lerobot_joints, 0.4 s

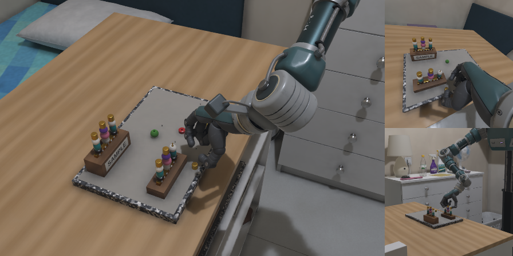R joints 54 29 -109 98 3 -73 147, 491 -33 56, 25 31 -92, 80 -60 2, 16, tips 17 25 107, 17 69 108, 6 44 74, -10 40 66, -21 39 59. Torso joints 870. Base. Camera 276 401 571, 33 -66 -68, -90 -45 -1
{"j1.pos": 54.0, "j2.pos": 29.2, "j3.pos": -108.5, "j4.pos": 97.6, "j5.pos": 3.3, "j6.pos": -73.4, "j7.pos": 147.0, "grip.pos": 17, "thumb_x.pos": 16.8, "thumb_y.pos": 25.3, "thumb_z.pos": 106.6, "index_x.pos": 17.2, "index_y.pos": 68.8, "index_z.pos": 108.0, "middle_x.pos": 6.1, "middle_y.pos": 43.8, "middle_z.pos": 73.8, "ring_x.pos": -9.7, "ring_y.pos": 40.0, "ring_z.pos": 66.0, "little_x.pos": -21.1, "little_y.pos": 39.3, "little_z.pos": 59.2, "t1.pos": 870.2, "forward.pos": 0.0, "left.pos": 0.0, "turn_left.pos": 0.0}

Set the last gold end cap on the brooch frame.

{"j1.pos": 46.2, "j2.pos": 23.9, "j3.pos": -100.8, "j4.pos": 90.9, "j5.pos": 4.0, "j6.pos": -83.8, "j7.pos": 154.6, "grip.pos": 17, "thumb_x.pos": 16.8, "thumb_y.pos": 25.4, "thumb_z.pos": 106.6, "index_x.pos": 17.9, "index_y.pos": 68.9, "index_z.pos": 107.8, "middle_x.pos": 6.1, "middle_y.pos": 43.8, "middle_z.pos": 73.9, "ring_x.pos": -9.8, "ring_y.pos": 40.0, "ring_z.pos": 65.5, "little_x.pos": -20.9, "little_y.pos": 39.3, "little_z.pos": 59.2, "t1.pos": 869.8, "forward.pos": -0.1, "left.pos": -0.1, "turn_left.pos": 0.0}
